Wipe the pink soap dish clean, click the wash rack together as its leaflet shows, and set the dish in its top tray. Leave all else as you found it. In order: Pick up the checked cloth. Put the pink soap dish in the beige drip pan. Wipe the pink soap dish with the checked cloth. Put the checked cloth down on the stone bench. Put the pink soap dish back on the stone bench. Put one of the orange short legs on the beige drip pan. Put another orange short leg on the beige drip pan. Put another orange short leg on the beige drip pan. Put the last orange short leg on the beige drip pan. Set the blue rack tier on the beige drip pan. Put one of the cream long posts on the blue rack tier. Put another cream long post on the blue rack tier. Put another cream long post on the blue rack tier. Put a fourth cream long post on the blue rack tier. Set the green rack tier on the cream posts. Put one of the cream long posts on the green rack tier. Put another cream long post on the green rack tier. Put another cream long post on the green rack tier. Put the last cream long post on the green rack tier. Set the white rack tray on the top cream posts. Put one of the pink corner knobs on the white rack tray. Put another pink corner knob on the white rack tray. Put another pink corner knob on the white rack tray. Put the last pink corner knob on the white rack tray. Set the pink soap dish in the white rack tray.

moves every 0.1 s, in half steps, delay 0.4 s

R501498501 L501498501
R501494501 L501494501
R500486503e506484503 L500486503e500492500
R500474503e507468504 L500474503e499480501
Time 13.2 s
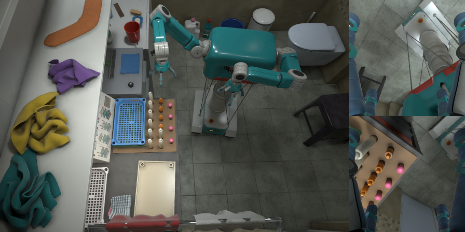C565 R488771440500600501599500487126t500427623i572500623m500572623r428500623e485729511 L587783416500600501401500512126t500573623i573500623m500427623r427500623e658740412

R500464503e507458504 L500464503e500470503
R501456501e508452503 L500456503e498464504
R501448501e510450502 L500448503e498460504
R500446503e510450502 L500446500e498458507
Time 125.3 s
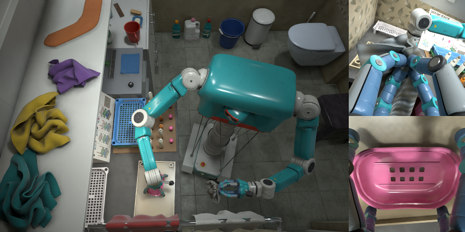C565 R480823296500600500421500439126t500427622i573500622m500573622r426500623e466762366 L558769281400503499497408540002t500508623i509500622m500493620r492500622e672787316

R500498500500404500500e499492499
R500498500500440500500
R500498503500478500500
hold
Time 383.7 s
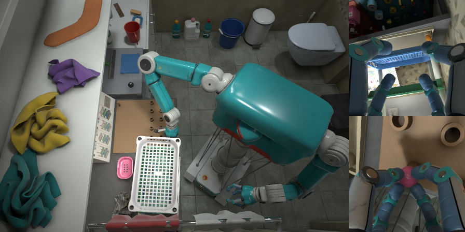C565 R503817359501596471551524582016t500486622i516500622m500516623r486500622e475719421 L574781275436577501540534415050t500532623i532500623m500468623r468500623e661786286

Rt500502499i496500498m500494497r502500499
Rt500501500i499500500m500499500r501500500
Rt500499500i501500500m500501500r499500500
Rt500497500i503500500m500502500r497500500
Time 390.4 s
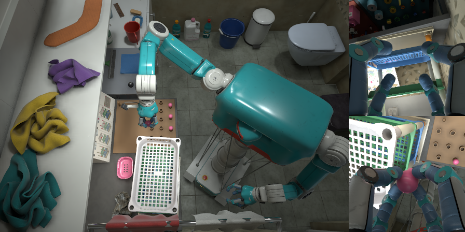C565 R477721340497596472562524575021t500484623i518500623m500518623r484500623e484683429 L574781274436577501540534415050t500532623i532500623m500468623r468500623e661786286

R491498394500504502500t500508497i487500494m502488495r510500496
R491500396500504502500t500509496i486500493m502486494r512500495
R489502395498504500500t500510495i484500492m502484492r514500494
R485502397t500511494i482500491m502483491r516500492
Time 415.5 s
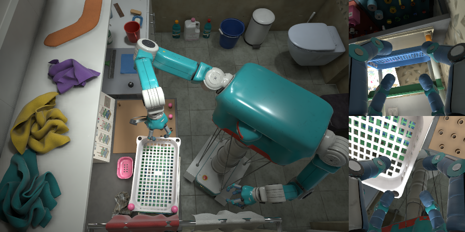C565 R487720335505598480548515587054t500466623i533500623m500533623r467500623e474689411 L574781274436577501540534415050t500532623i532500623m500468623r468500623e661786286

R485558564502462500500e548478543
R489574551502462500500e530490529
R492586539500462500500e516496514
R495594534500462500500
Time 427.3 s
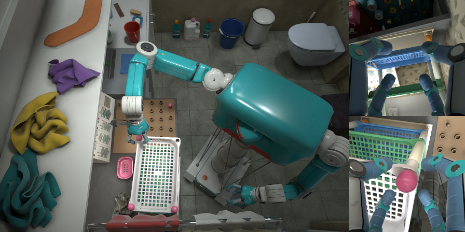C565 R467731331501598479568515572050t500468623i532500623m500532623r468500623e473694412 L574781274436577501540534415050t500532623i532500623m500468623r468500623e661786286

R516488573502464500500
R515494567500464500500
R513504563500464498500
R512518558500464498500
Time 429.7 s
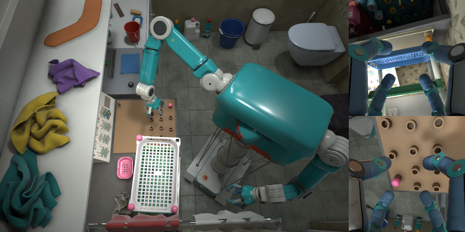C565 R482787393521598498437515576054t500467623i534500623m500534623r467500623e491681438 L574781274436577501540534415050t500532623i532500623m500468623r468500623e661786286

R545558563500492502500
R541552550
R530538533
R518520517502500500500
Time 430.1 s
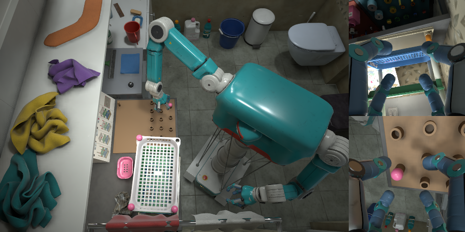C565 R491799407521598500431515571054t500467623i534500623m500534623r467500623e491683438 L574781274436577501540534415050t500532623i532500623m500468623r468500623e661786286

R507506505
R502498500
hold
R500498500t500503500i498500500m500497500r503500500
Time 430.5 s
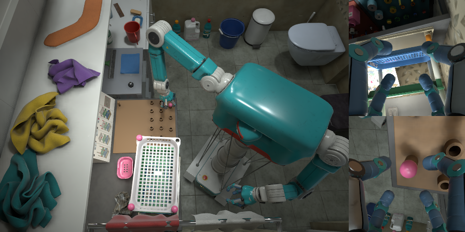C565 R500811418521598501428515568054t500467623i534500623m500534623r467500623e488689438 L574781275436577501540534415050t500532623i532500623m500468623r468500623e661786286

R500510500t500511500i489500500m500489500r511500500
R502526502t500512500i488500500m500488500r513500500
R502532502t500513500i488500500m500487500r513500500
R500530500t500512500i488500500m500487500r513500500
R500518500t500503499i496500499m500496499r504500499
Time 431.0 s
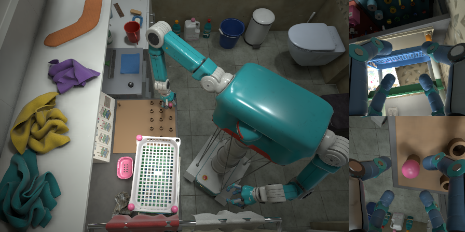C565 R500811418521598501428514568053t500467623i533500623m500533623r467500623e487690438 L574781275436577501540534415050t500532623i532500623m500468623r468500623e661786286

R500504500t500506497i490500496m500490496r510500496
Rt500510494i486500493m500485492r515500492
Rt500512494i484500492m500483491r517500491
Ri485500493r516500492
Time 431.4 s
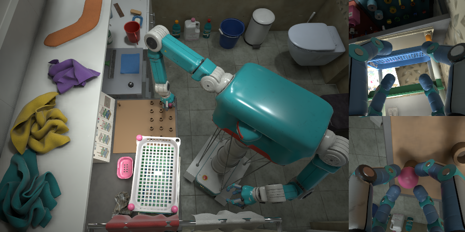C565 R501818419521598501428514568024t500482624i520500623m500520624r481500624e485696437 L574781275436577501540534415050t500532623i532500623m500468623r468500623e661786286

R500498500m500484492r515500492
hold
hold
hold
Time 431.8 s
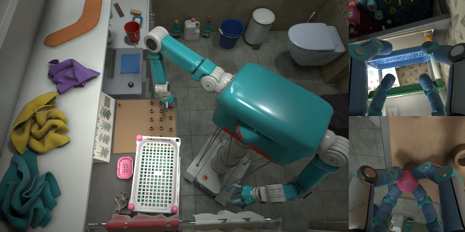C565 R501819419521598501428514568020t500484622i517500622m500518623r484500623e485697437 L574781275436577501540534415050t500532623i532500623m500468623r468500623e661786286

R500472500
R495444495
R478432473500504500500
R461432448500508500500
R449434434500510500500
R444438429500512498500
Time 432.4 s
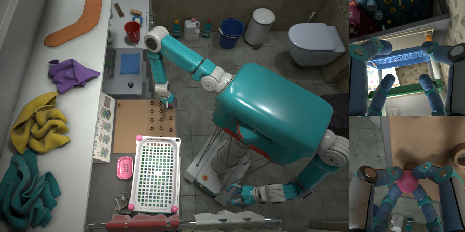C565 R500817418521598501428514568020t500484622i517500622m500518623r484500623e485695437 L574781275436577501540534415050t500532623i532500623m500468623r468500623e661786286

R448434428498514498500
R456428429498516500500
R467422433500520500500
R477414438500522500500e515486508
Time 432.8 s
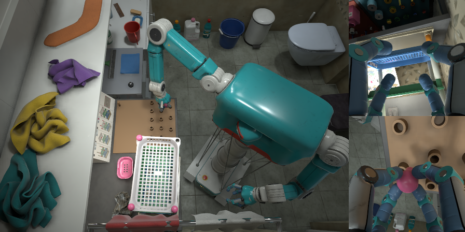C565 R493803409520598500431514571020t500484622i517500622m500518623r484500623e489684437 L574781274436577501540534415050t500532623i532500623m500468623r468500623e661786286

R490406444500526500500
R501402450500530500500
R507402451500532500500
R509402451500532500500
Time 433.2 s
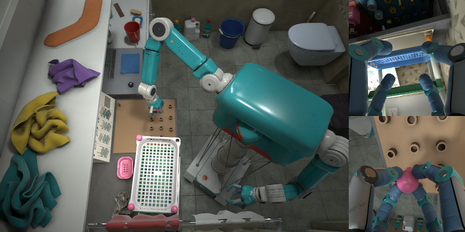C565 R482788393521598498441514579020t500484622i517500622m500518623r484500623e491681437 L574781274436577501540534415050t500532623i532500623m500468623r468500623e661786286

R509402453500530500500
R509400453500530500500
R509400453498532500500
R509400453498532500500
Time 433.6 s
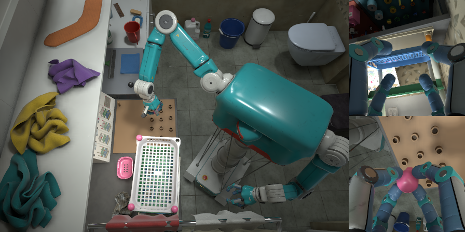C565 R481767380519598493460514590020t500484622i517500622m500518623r484500623e496676440 L574781275436577501540534415050t500532623i532500623m500468623r468500623e661786286

R513404449500534500500
R518410444500534500500
R530424436500536500500
R543442429498538500500
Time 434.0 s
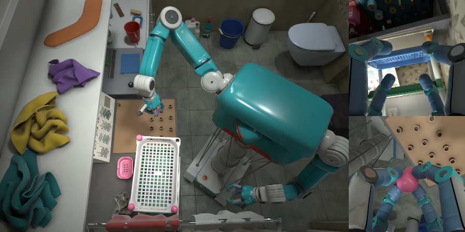C565 R483745369517598489482514597020t500484622i517500622m500518623r484500622e499674441 L574781274436577501540534415050t500532623i532500623m500468623r468500623e661786286

R556470423498538500500e424554424
R566488419498536500500e422556398
R571500417498536500500e432550381
R570506421498534500500e451534380
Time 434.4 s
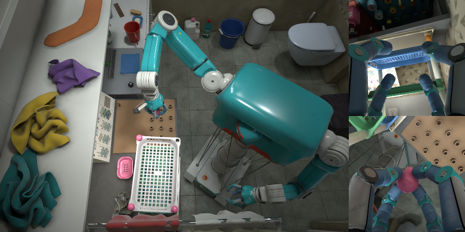C565 R487726356513598485508514599020t500484622i517500622m500518623r484500622e491678436 L574781275436577501540534415050t500532623i532500623m500468623r468500623e661786286

R558506438500526498500
R541504457500520498500
R523502481
hold
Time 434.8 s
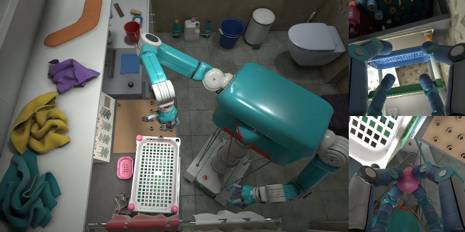C565 R500723339508598481533515593020t500484622i517500622m500518623r484500622e475690415 L574781274436577501540534415050t500532623i532500623m500468623r468500623e661786286

R502498502498500500500
hold
R498498500
R494502499
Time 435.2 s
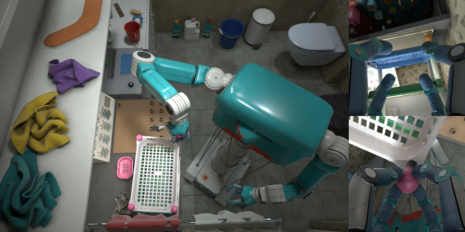C565 R510724328506598481547514587020t500484622i517500622m500518623r484500622e471692398 L574781274436577501540534415050t500532623i532500623m500468623r468500623e661786286

R492506499
R494510499
R498512500
R502510500
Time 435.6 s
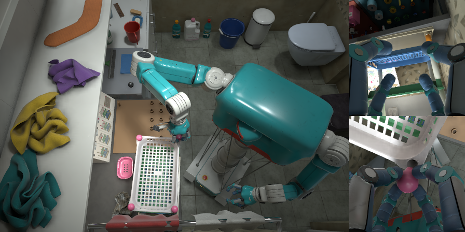C565 R510724328506598480547515587020t500484622i517500622m500518623r484500622e471692398 L574781274436577501540534415050t500532623i532500623m500468623r468500623e661786286

R502508502t500510495r514499493
hold
hold
hold
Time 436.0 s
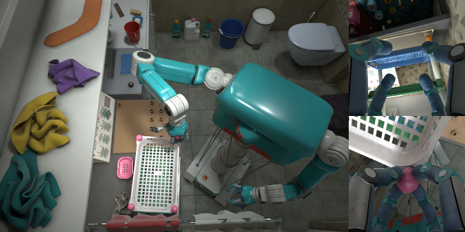C565 R508727328506598480547515587020t500484622i517500622m500518623r484500622e471694399 L574781274436577501540534415050t500532623i532500623m500468623r468500623e661786286

R502506500
R502516500502500500500
R502520500
R500520500
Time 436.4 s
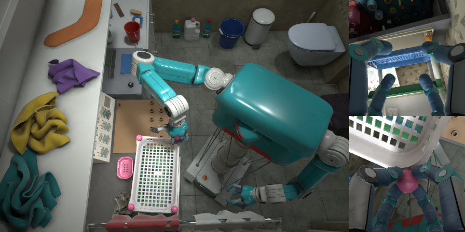C565 R508728328506598480547515587020t500484622i517500622m500518623r484500623e471694399 L574781274436577501540534415050t500532623i532500623m500468623r468500623e661786286

R500520502500500500500
R500522500
Rt500511495i485500493r516500492
R500518500
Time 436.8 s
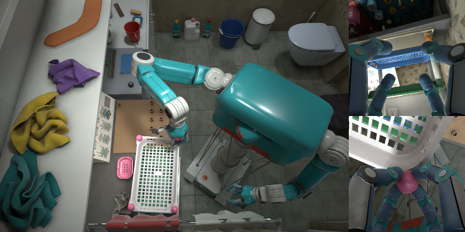C565 R509731328506598480547515587020t500484622i517500622m500517622r484500622e470695399 L574781274436577501540534415050t500532623i532500623m500468623r468500623e661786286

R500508500
R500500502
R500498500
hold
hold
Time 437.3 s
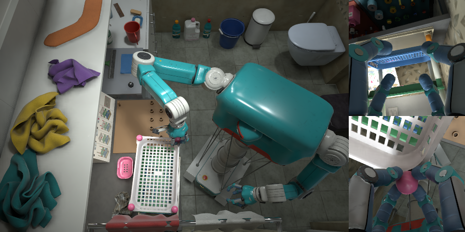C565 R509731328505598480547515587020t500484622i517500622m500517622r484500622e470696399 L574781275436577501540534415050t500532623i532500623m500468623r468500623e661786286

R500498502t500508496i488500495m500488495r512500494
R500496502t500503499i496500499m500496499r504500499
Rt500499500i501500500m500501500r499500500
R502496500t500498500i502500500m500502500r498500500
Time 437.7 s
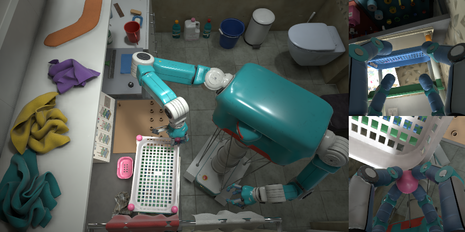C565 R509731328506598481547514587020t500484623i517500622m500517622r484500622e470695399 L574781274436577501540534415050t500532623i532500623m500468623r468500623e661786286

Rt500497499i503500499m500503499r497500499
Rt500496500i504500500m500504500r496500500
Rt500488500i512500500m500512500r488500500
Rt500488501i511500501m500511501r488500501
R500498502
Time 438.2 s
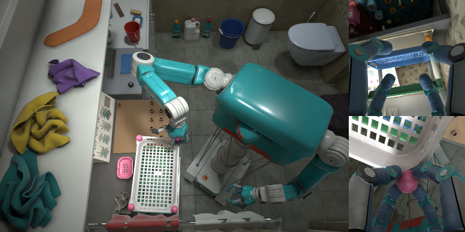C565 R509731328506598481547514587024t500482623i519500623m500519623r482500623e470695399 L574781274436577501540534415050t500532623i532500623m500468623r468500623e661786286

hold
R500496502i504500501m500502500
R499476506t500491500i513500501m500510500r490500500
R494454513t500483500i521500500m500518500r482500500
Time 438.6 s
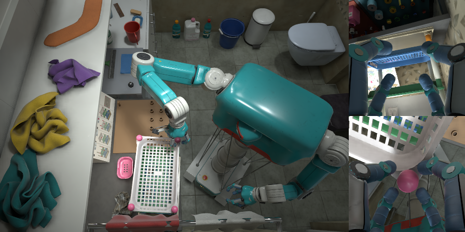C565 R509731328506598481547514587043t500472623i528500623m500528623r473500623e470695399 L574781274436577501540534415050t500532623i532500623m500468623r468500623e661786286

R478456539502502500500t500476500i525500500m500524500r475500500
R461474571502504500500t500474500i526500500m500527500r473500500
R453486590502506500500t500475499i525500499m500526499r474500499
R450490594504506501500m500518499
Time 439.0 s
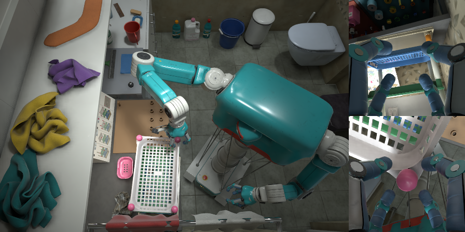C565 R508729328506598481547514587053t500466624i534500623m500533623r467500623e471694399 L574781274436577501540534415050t500532623i532500623m500468623r468500623e661786286

R447498587504504501500i508500499
R442510578504504501500
R436528567504506501500e579452566
R434548553502506500500e549476537
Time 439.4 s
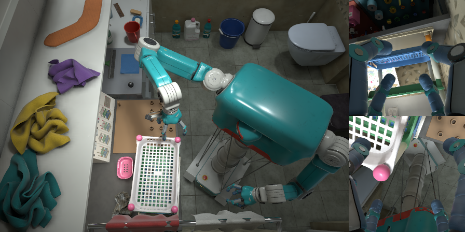C565 R501722342505598481549514586115t500435624i564500624m500563624r436500624e477688418 L574781274436577501540534415050t500532623i532500623m500468623r468500623e661786286

R433564533502506500500e518492513
R437576517504506501500
R440582507504506501500
R441582504502506500500
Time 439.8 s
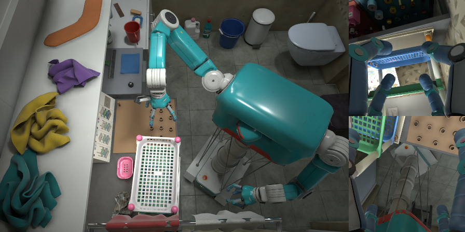C565 R488725359504599484553512584126t500427623i573500623m500573623r427500623e496676439 L574781275436577501540534415050t500532623i532500623m500468623r468500623e661786286

R443582504502506502500
R443582504502504502500
R443582502502504500500
R441582500502506500500
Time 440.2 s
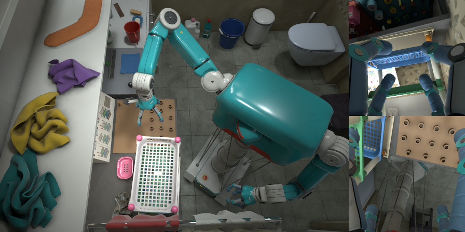C565 R474742364504599486557510582126t500427623i573500623m500573623r427500623e496676439 L574781274436577501540534415050t500532623i532500623m500468623r468500623e661786286

R443582492502506502500
R444582480502506502500
R448578468
R451576459502504500500
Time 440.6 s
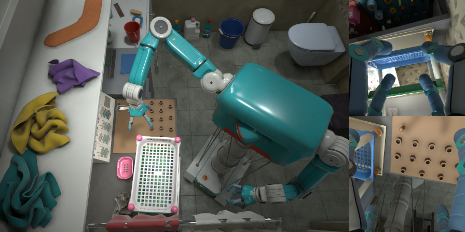C565 R461760365503599487559508580126t500427623i573500623m500573623r427500623e488683434 L574781274436577501540534415050t500532623i532500623m500468623r468500623e661786286

R455574449502504500500e465568438
R458570441502504502500e469568433
R461564436
R463566434500504502500
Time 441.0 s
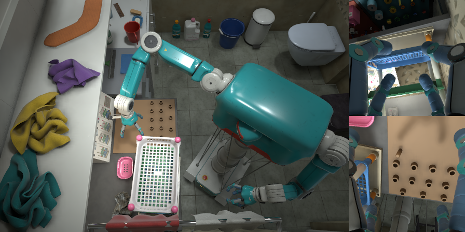C565 R449779361502599488562508578126t500427623i573500623m500573623r427500623e478697426 L574781274436577501540534415050t500532623i532500623m500468623r468500623e661786286

R470562429500504502500
R483558421
R499548413
R509540410500502500500
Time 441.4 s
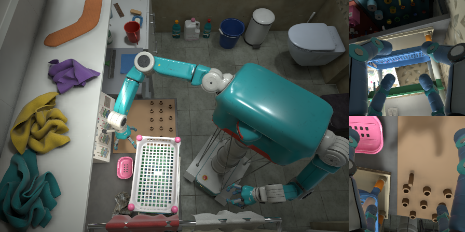C565 R439795349502599490564506577126t500427623i573500623m500573623r427500623e472713411 L574781274436577501540534415050t500532623i532500623m500468623r468500623e661786286

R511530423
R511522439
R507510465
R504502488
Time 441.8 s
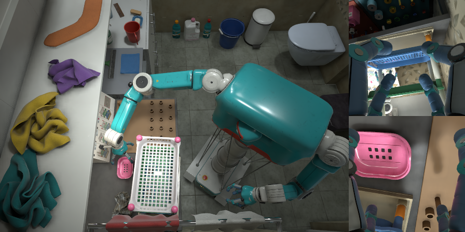C565 R435807335501599490565507575126t500427623i573500623m500573623r427500623e471727392 L574781274436577501540534415050t500532623i532500623m500468623r468500623e661786286

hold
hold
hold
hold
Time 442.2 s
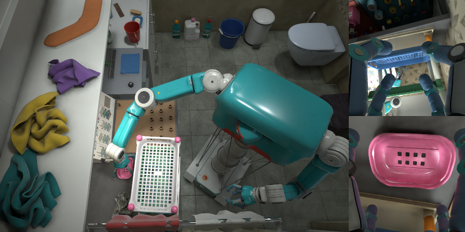C565 R437814318502600490566506575126t500427623i573500623m500573623r427500623e473733378 L574781274436577501540534415050t500532623i532500623m500468623r468500623e661786286

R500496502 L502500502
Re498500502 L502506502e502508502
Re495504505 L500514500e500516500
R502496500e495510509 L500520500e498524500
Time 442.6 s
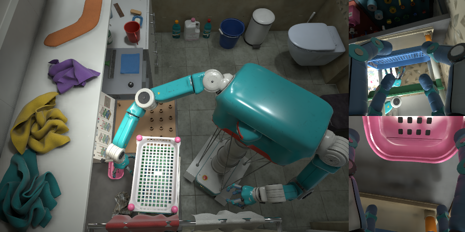C565 R437814318501599490566507575126t500427623i573500623m500573623r427500623e473733378 L574781274436577501540534415050t500532623i532500623m500468623r468500623e661786286

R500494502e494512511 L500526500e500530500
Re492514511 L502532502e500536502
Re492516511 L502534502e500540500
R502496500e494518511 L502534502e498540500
